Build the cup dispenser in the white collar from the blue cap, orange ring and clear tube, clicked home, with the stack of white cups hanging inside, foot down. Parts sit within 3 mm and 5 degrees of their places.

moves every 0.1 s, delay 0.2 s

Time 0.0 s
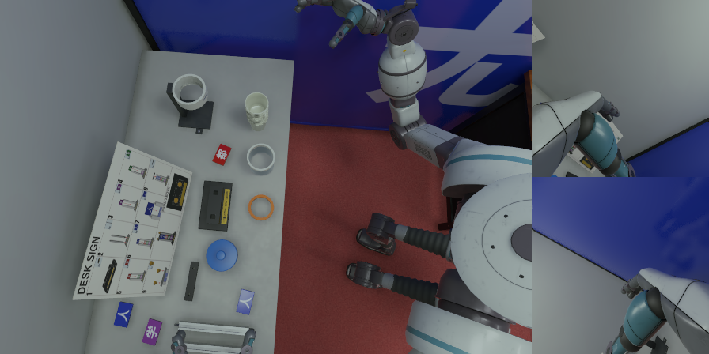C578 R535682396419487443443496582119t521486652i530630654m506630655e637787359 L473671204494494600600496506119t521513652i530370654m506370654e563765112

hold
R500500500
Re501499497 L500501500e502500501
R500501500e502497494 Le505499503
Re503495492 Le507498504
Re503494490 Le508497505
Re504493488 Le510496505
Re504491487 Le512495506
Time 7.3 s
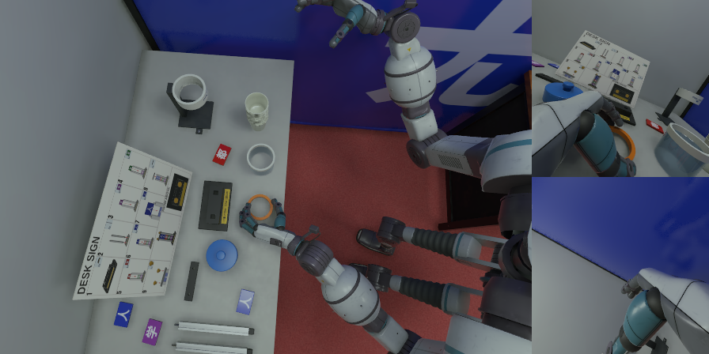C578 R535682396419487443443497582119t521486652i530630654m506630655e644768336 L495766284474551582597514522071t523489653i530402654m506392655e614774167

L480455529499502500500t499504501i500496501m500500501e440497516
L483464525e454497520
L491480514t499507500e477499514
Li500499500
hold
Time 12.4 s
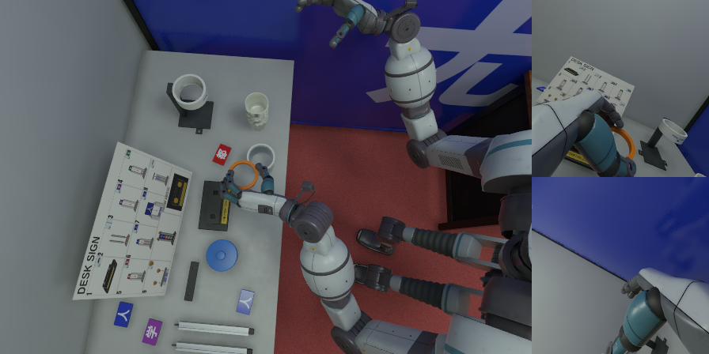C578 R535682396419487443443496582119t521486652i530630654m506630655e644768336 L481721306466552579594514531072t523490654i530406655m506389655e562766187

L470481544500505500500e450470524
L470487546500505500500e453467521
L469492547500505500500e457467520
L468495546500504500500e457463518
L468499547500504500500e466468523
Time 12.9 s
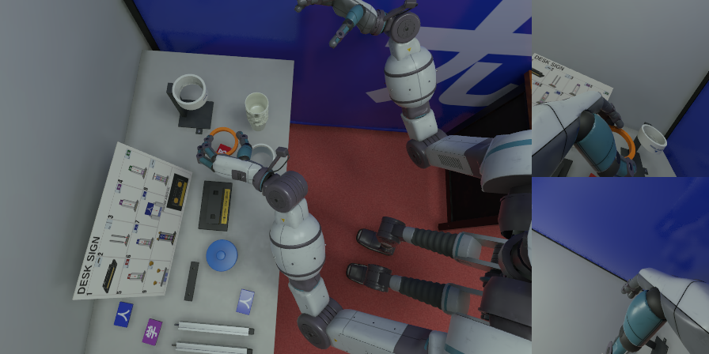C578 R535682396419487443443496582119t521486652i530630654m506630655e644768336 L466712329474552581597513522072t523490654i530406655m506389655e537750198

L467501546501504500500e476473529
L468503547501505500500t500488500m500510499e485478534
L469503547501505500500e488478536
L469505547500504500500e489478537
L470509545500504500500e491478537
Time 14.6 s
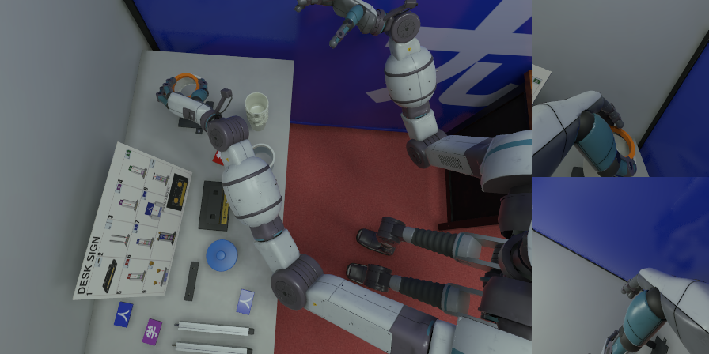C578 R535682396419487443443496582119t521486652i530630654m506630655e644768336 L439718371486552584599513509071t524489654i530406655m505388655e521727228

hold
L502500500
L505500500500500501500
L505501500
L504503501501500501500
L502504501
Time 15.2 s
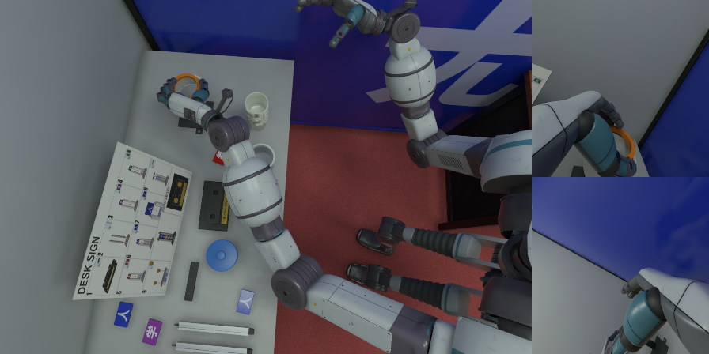C578 R535682396419487443443496582119t521486652i530630654m506630655e644768336 L440718371485552584599514509071t524489654i530406655m505388655e522728227

L501505500
L499504499
hold
L500502500
hold
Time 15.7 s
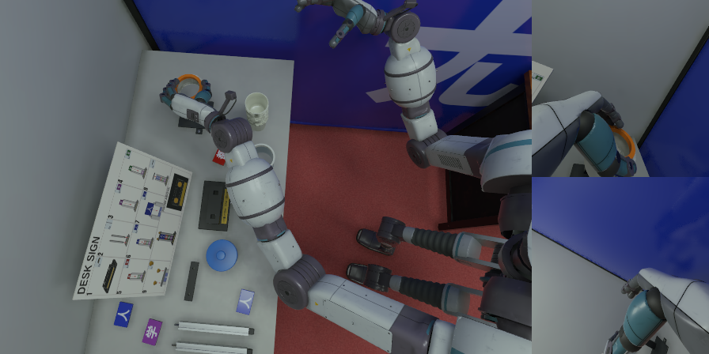C578 R535682396419487443443497582119t521486652i530630654m506630655e644768336 L441720371485551585599515509071t524489654i530406655m505388655e523730227

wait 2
L500502501t499495500m500505500
L500503501t500501500m500501500
Li500499500m500499500
hold
Lt500501500i500498500m499499500
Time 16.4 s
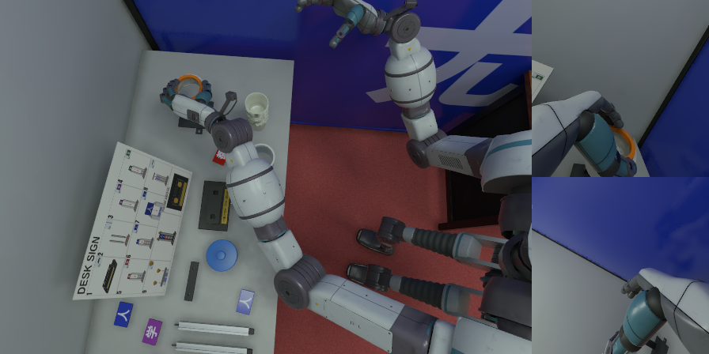C578 R535682396419487443443496582119t521486652i530630654m506630655e644768336 L441721371484551585598515509074t524491654i530406655m506387655e524730227

Li500498500m499499500
Lt500505500i500494500m499495500
Lt498509500i500488500m499490500
Lt498511500i500483500m499485500
Lt498510499i500481500m499484499
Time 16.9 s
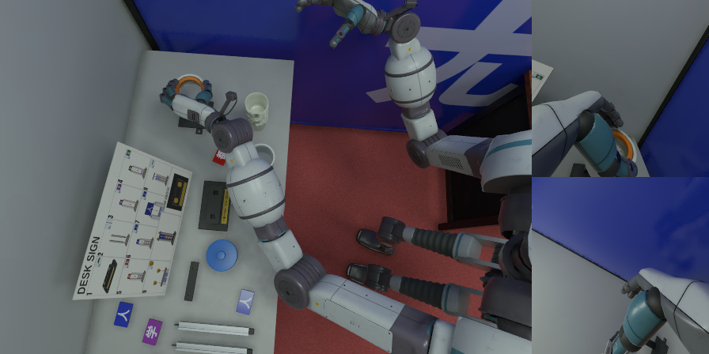C578 R535682396419487443443496582119t521486652i530630654m506630655e644768336 L441721371485551585598515509085t524496654i530398655m506382655e524730227

Lt499504500m499488499
L500500500t499501500m500497500
L500499499t499503500i500495500
L503495492t500507499i500493499m501503500
L507491483t500509498i500493499m501503500
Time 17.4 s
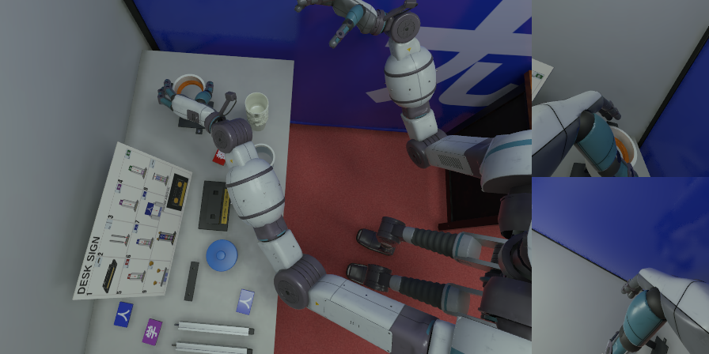C578 R535682396419487443443496582119t521486652i530630654m506630655e644768336 L441721371485551585599515509112t521505654i530378655m505367654e524730227

L516492472500498499500i500495499e502513475
L525497463500496499500e509522469
L533504459501494498500t500501500e517529467
L537510460501494498500e523531468
L539513462501494498500e526531471
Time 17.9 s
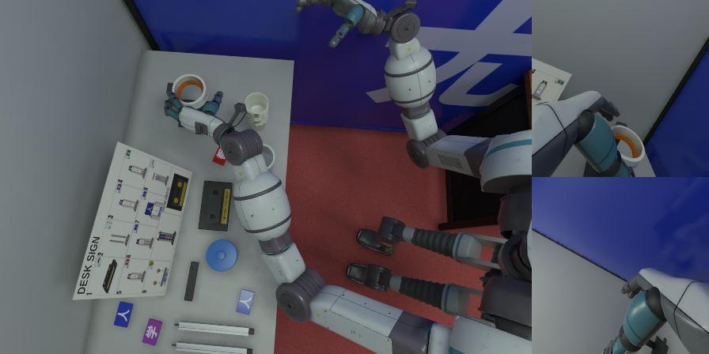C578 R535682396419487443443496582119t521486652i530630654m506630655e644768336 L450719356481551584598513514119t521514652i530370654m506370654e527738215

L539516463500494498500e528530473
L539518464500493498500e529528473
L539519465501493498500e524522470
L539520465501493498500e525520470
L538521465500493498500e529522472
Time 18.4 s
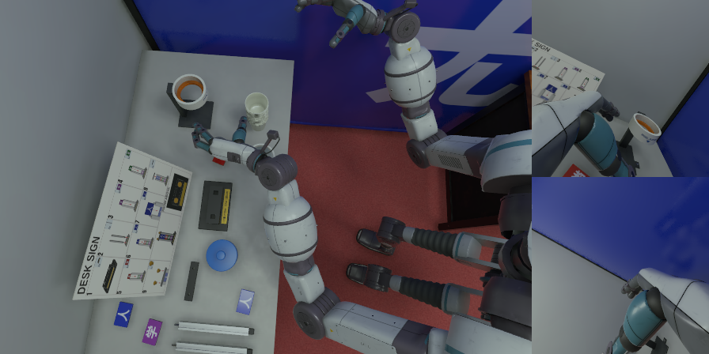C578 R535682396419487443443496582119t521486652i530630654m506630655e644768336 L469727337473550582596510526119t521514652i530370654m506370654e541753200

L539520466500493498500e534522475
L540522466501493497500e536522475
L540522467501493497500e538520475
L539523467500493498500e539518475
L538521468500493498500e540515476
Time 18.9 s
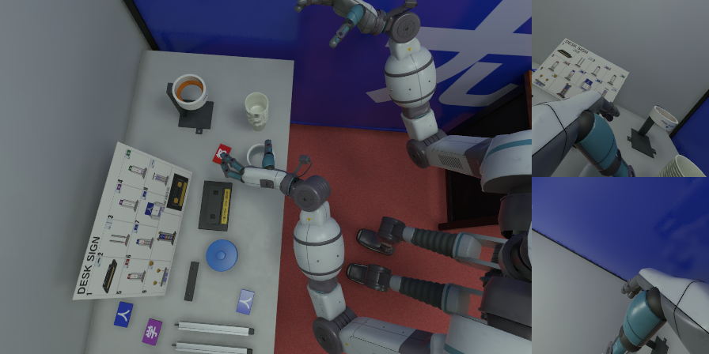C578 R535682396419487443443497582119t521486652i530630654m506630655e644768336 L489737319465550579592506538119t521514652i530370654m506370654e558764186

L537522469501493498500e539514476
L531519474501494498500
L523515481500496499500
L513507490
L505504496500499500500
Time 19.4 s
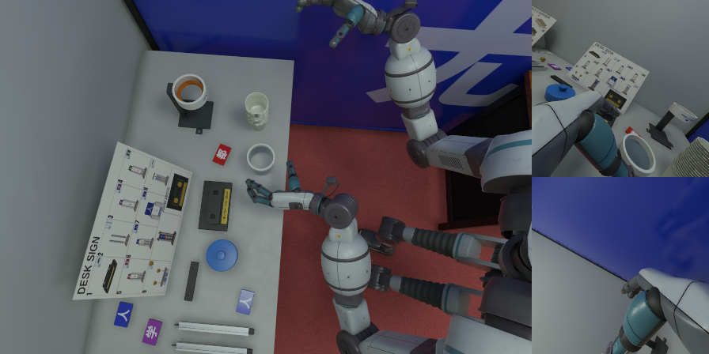C578 R535682396419487443443496582119t521486652i530630654m506630655e644768336 L505746305458550576588503547119t521514652i530370654m506370654e575770176

hold
hold
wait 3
L500499500
hold
hold
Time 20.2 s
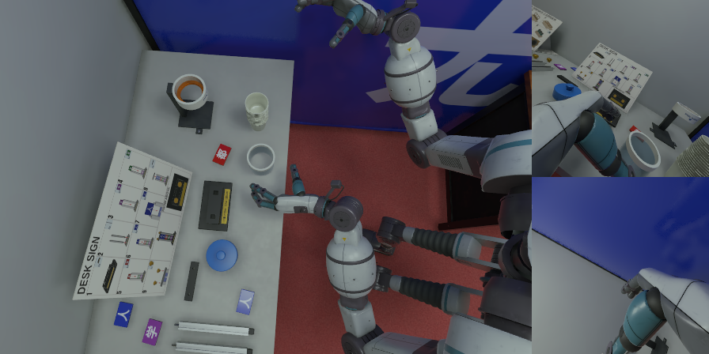C578 R535682396419487443443496582119t521486652i530630654m506630655e644768336 L506747304457550575588503548119t521514652i530370654m506370654e577770175

hold
L496505509
L491511518e494500514
L487516525e492500520
L485518527e492499521
L485519528e494499523
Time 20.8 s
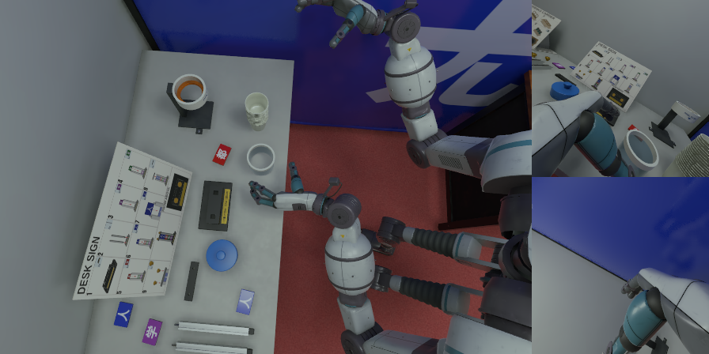C578 R535682396419487443443496582119t521486652i530630654m506630655e644768336 L504749308457550575588503548119t521514652i530370654m506370654e575770180

L485517528t500498500i500502500m500502500e494499523
L488515523t500495501i500505501m500506500e495499520
L491511517t500492501i500507501m500509500e496499515
L495506509t500491501i500509500m500510500
Lt500490500i500510500m500510500
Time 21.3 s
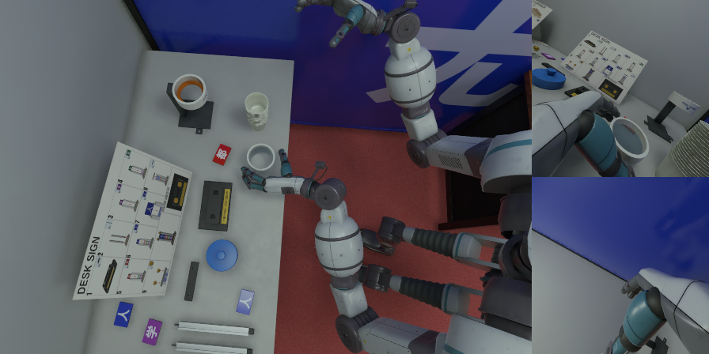C578 R535682396419487443443497582119t521486652i530630654m506630655e644768336 L497758322457550575588503548115t522510652i530374654m506374654e572770190

Lt500490500i500510500m500510500
Lt500489500i500510500m500511500
Lt500489500i500510500m500511500
Lt500498500i501500500m499500500
Lt500484501i500508501m500502500
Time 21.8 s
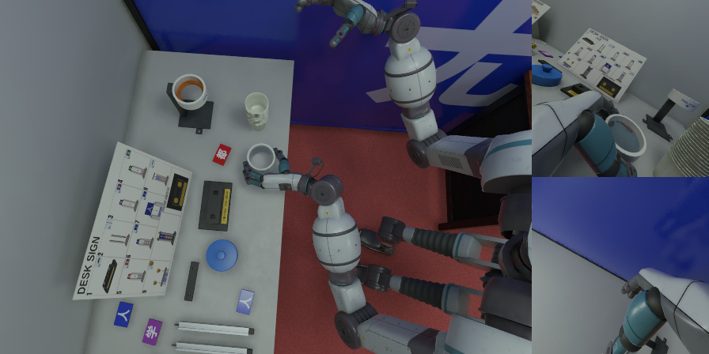C578 R535682396419487443443496582119t521486652i530630654m506630655e644768336 L496759323457550575588503548087t522496653i530389655m506389654e572770190

Lt501468498i500517500m500507499
Lt502458495i499526499m500512499
Lt502460495m500513499
Lt502460494i500528498m500515498
hold
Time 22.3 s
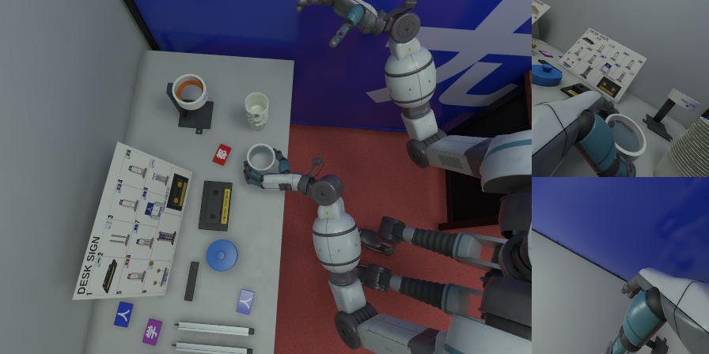C578 R535682396419487443443496582119t521486652i530630654m506630655e644768336 L496759323457550575588503548081t522492653i529390655m506391654e572770190

hold
L499489500
L498476501e492497508
L496460504e485494514
L493453507500501500500e480492520
L490447510e476489524
L487447511500502500500e474487527
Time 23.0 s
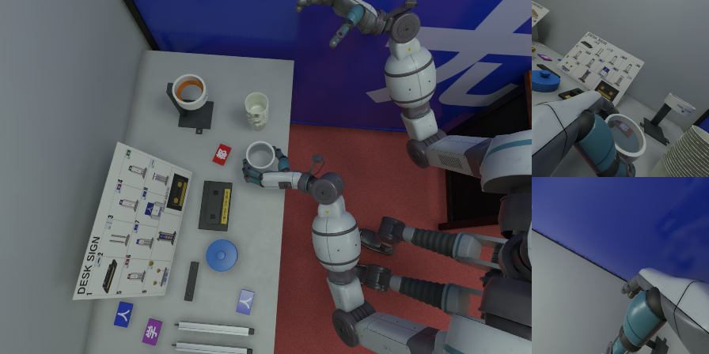C578 R535682396419487443443496582119t521486652i530630654m506630655e644768336 L495748324457550575588503548081t521492653i530391655m506391654e567768195

L485446512500502500500e461479523
L484449513500502500500e453473519
L481449515499502501500e456472522
L478454518499503500500e463473526
L473458523e456465522
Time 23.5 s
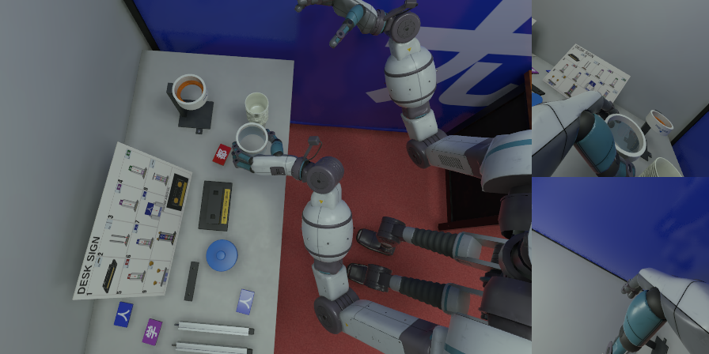C578 R535682396419487443443496582119t521486652i530630654m506630655e644768336 L489724329459550577589503546081t521492653i530391655m506391654e553760205

L468464526500502500500e457462520
L463472529500502500500e467467522
L461481532500503500500t504459494e478474525
L459487534e483476525
L457494534501502501500e486476524
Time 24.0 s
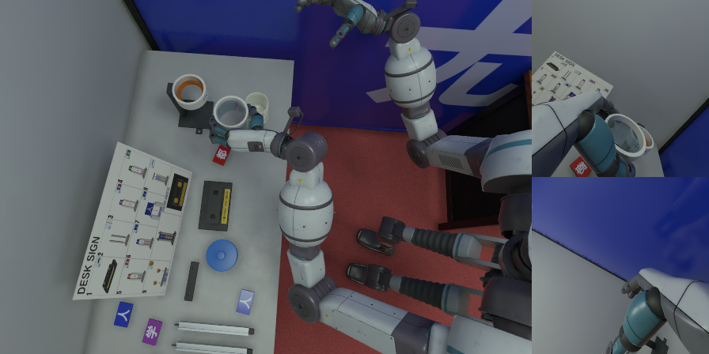C578 R535682396419487443443497582119t521486652i530630654m506630655e644768336 L472704343463551578591503542081t521492653i530391655m506391654e531741220

L457499535501502500500e488477523
L457503534501502500500e489477524
L458506534500502501500e491478524
L461510531500502501500e488475518
L471513524e486476508
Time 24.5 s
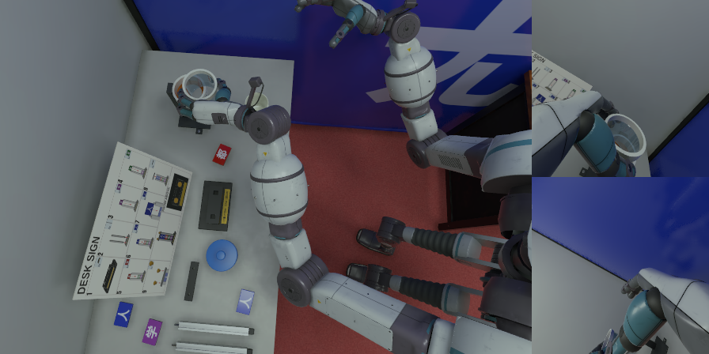C578 R535682396419487443443497582119t521486652i530630654m506630655e644768336 L451702361466551579593503538081t521492653i530391655m506391654e524728232

L480515514501501500500e490484502
L491512506e497495500
hold
L501502500
hold
